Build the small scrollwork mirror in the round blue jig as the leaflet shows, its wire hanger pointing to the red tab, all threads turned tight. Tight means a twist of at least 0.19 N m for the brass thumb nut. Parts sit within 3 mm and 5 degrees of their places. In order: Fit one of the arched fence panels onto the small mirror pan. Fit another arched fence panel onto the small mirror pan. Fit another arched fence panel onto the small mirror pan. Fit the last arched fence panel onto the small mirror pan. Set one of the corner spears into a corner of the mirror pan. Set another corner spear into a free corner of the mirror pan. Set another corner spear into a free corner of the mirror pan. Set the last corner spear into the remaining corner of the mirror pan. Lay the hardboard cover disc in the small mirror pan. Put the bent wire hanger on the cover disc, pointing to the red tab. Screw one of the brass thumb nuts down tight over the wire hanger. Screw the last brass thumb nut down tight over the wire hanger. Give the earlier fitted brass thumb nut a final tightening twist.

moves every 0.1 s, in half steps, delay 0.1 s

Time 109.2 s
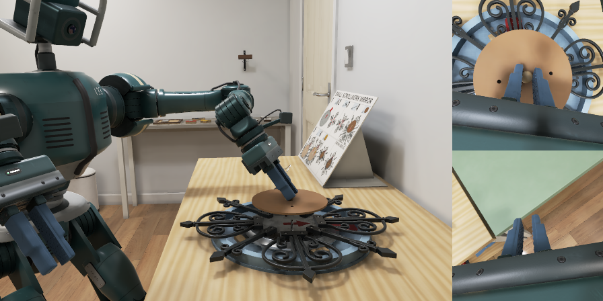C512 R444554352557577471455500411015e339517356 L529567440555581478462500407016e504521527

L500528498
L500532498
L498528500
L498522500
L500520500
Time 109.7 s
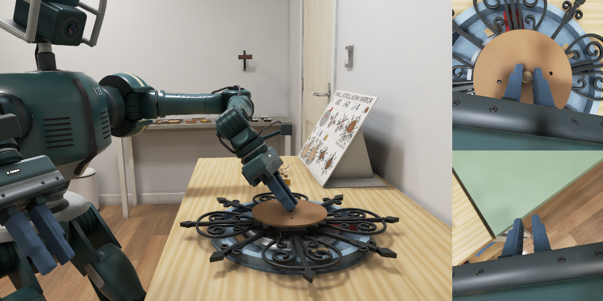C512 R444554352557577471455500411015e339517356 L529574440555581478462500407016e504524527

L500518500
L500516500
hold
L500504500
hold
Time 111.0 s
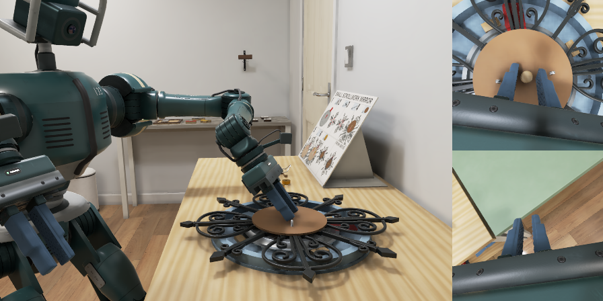C512 R444554352557577471455500411015e339517356 L529577440555580478462500407028e504526527

L501452508
L505454542500504500500
L510470582500506500485
L513486603500508498500e484490611
L514494605500508498500e472494614
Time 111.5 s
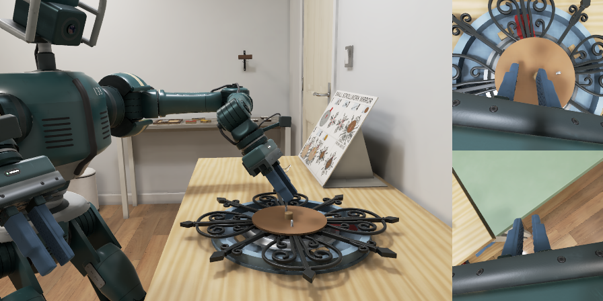C512 R444554352557577472455500411015e339517356 L530568452555580476460500409023e502522543

L512498607500508500500e462500615
L512502605500508500500e454502610
L513502603498508498500e441502606
L514500605500510498500e433500601
L512500605500510500500
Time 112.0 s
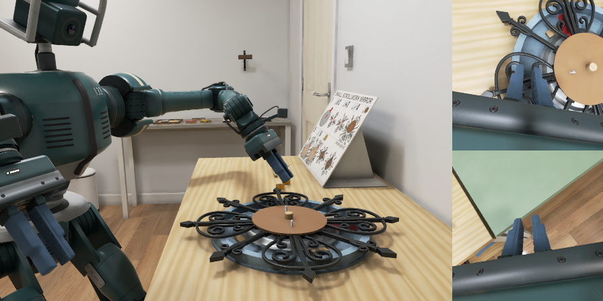C512 R444554352557577472455500411015e339517356 L534568481554579470452500412013e488522573

L512500605500508500500
L512500605500508498500
L514500605500508498500
L514502607500508500500
L514502607500508500500e423502546
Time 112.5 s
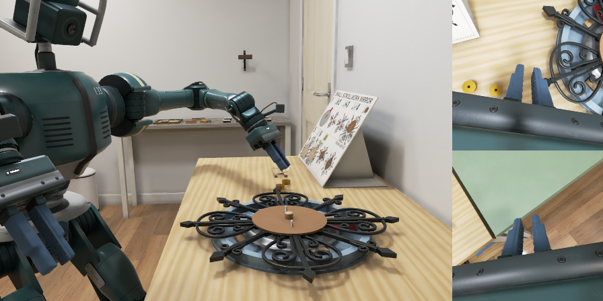C512 R444554352557577472455500411015e339517356 L537568510552578466445500416013e466522593

L512500607500508498500e427504539
L512500605498508498500e432502529
L514500607498508498500e441502520
L514500605500510498500e453504515
L512500605500510498500e461508511
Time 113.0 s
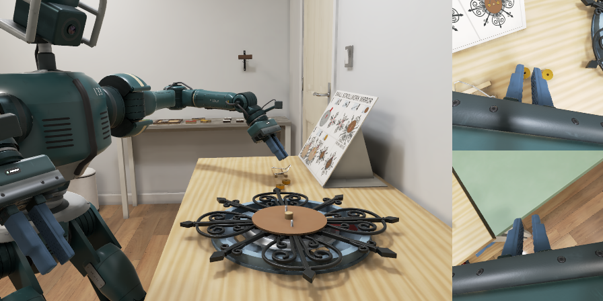C512 R444554352557577472455500411015e339518356 L541568539550577461439500421013e448523600

L512502605500508498500e469508508
L512506605500508498500e484514503
L511510599502510500500
L509520576
L505528546500504500500
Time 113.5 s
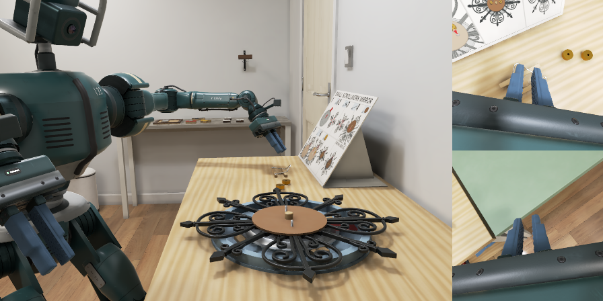C512 R444554352557577472455500411015e339517356 L544570569547577457433500426013e444525602

L503520520
L502506506
hold
hold
L505512490
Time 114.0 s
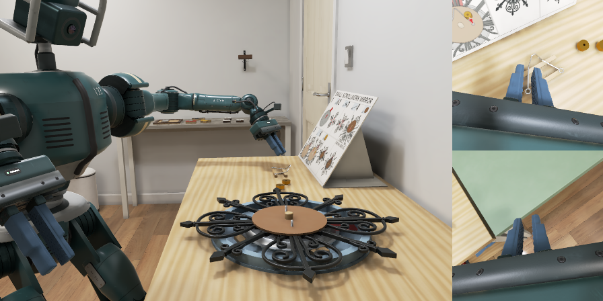C512 R444554352557577471455500411015e339517356 L545573571547577456432500427013e444526601

L513524481
L518534475
L518538475
L513536481
L507528491
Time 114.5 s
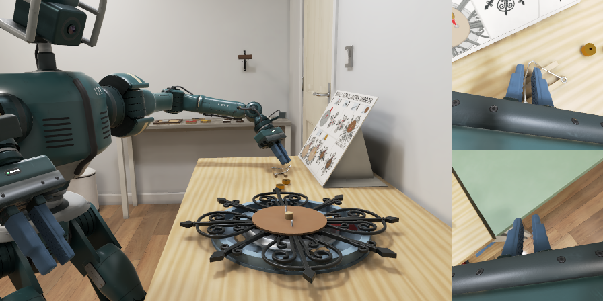C512 R444554352557577471455500411015e339517356 L549582566547577456432500427013e450525600

L504516496
L500508498
hold
L500500500
L500500500500500500486
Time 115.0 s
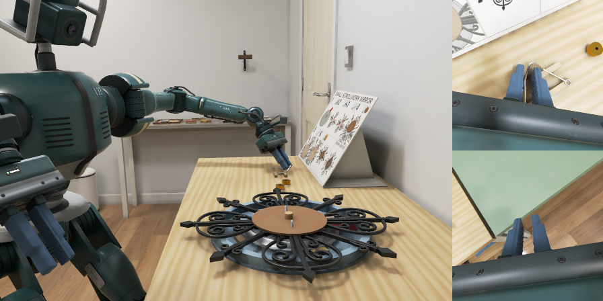C512 R444554352557577471455500411015e339517356 L549584565547577456432500427013e451525600

hold
hold
hold
hold
hold
L500478498
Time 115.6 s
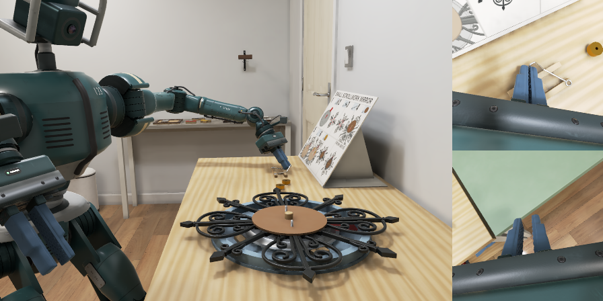C512 R444554352557577471455500411015e339517356 L549584565547577456432500427001e451525600

L499454492
L498436470e490498503
L496434444
L496450422
L493472408502500500500
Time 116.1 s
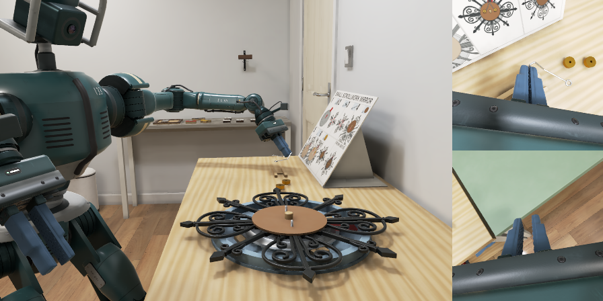C512 R444554352557577471455500411015e339517356 L548569554547577456432500427001e451524600

L493488400
L493496398
L491500396
L491500398
L493500398
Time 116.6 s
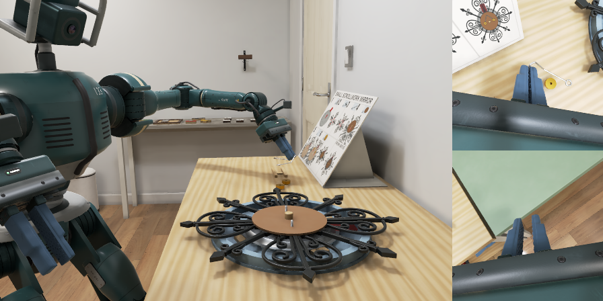C512 R444554352557577471455500411015e339517356 L546568526547577457432501427001e460522596

L493500398
L493500398500500498500
L491500398
L491500400
Re500500502 L493498398e564496443
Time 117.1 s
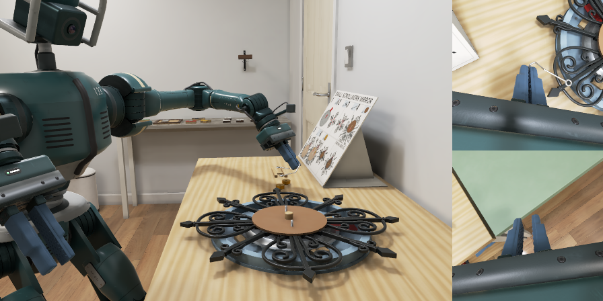C512 R444554352557577471455500411015e339517356 L544568498548576457432502427001e477523585

L493500398e566494437
L493498400e561494431
L491502398500498500500e559496424
L493498398
L493498398
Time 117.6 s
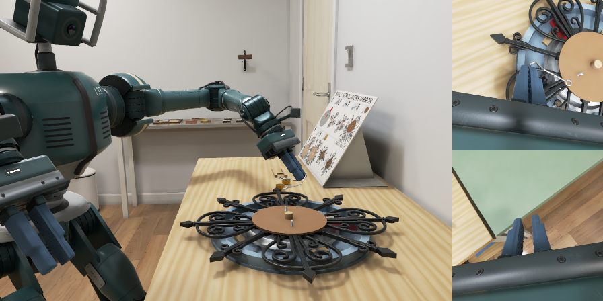C512 R444554352557577471455500411015e339518356 L541568470548576457432502426001e493521565

L493502400
L491504400
L491508406
L493516428e521502430
L497520456
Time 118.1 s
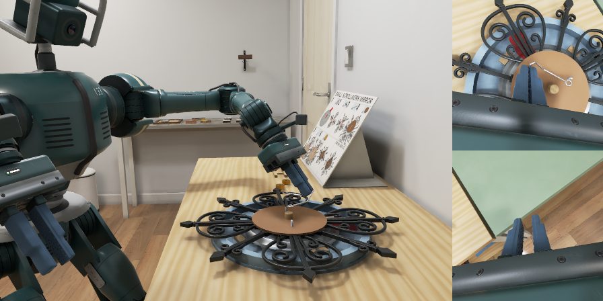C512 R444554352557577471455500411015e339518356 L539570445548577458433502426001e502522543

L499512482
L500506496
hold
L500500500502500500500
hold
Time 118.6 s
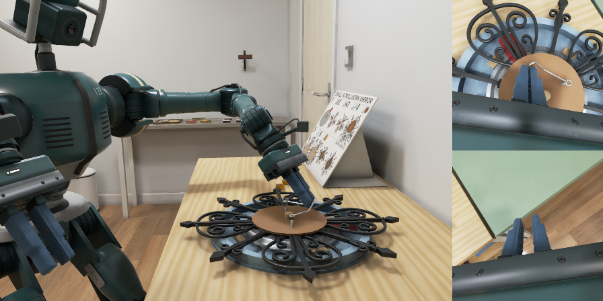C512 R444554352557577471455500411015e339518356 L539572442548577458432502426001e503523540

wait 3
L500500502
hold
hold
L502500500
hold
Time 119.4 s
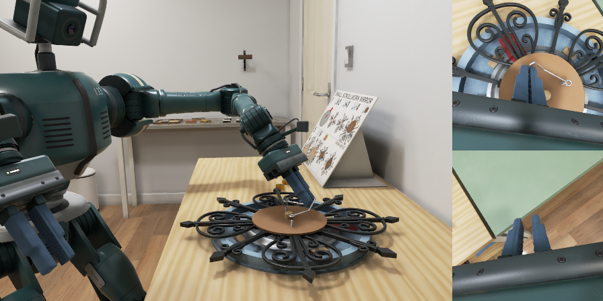C512 R444554352557577471455500411015e339518356 L539572443548577458432502426001e503523540

hold
L500508500
L500516500
L500520502
L500516500
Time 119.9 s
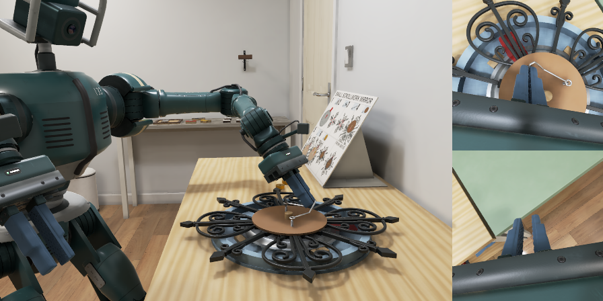C512 R444554352557577471455500411015e339518356 L539574443548577458432502426001e503524540

L500516500
L500516500
hold
hold
hold
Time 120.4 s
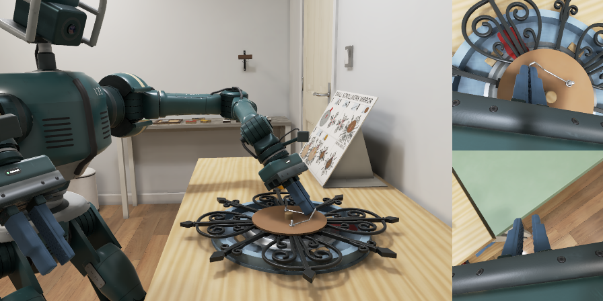C512 R444554352557577471455500411015e339518356 L539577443548577458432502426001e503525540

L498502500500500500512
hold
L500500500
hold
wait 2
L491480511
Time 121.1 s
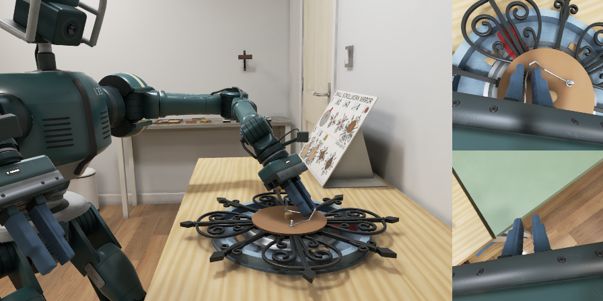C512 R444554352557577471455500411015e339518356 L539577443548577458433502426013e503525540

L480460524500498500500
L483450549504490506500
L491456573509482511525
Re500502500 L500476590511476515500e485474549
L505494600511470519500
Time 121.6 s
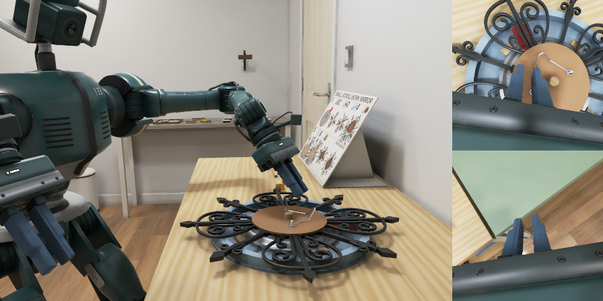C512 R444554352557577472455500411015e339518356 L536567455548581466439502420018e500520550

L509502602512468521500
L509504602512470521500
L509506600510470521500
L507504600508468522500
L507504598508470522500
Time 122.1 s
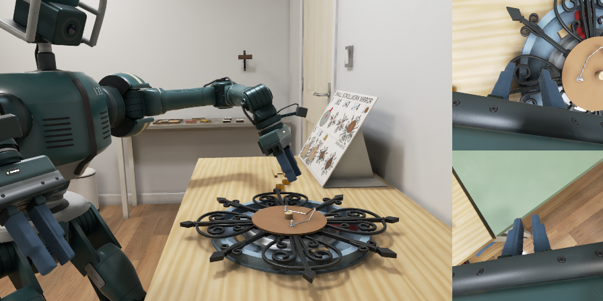C512 R444554352557577472455500411015e339518356 L538568483538591486464501407038e494519563

L507504598508470524500
L507504596506470524500
L507504596504470524500
L507504596502470522500
L507504596500470522500
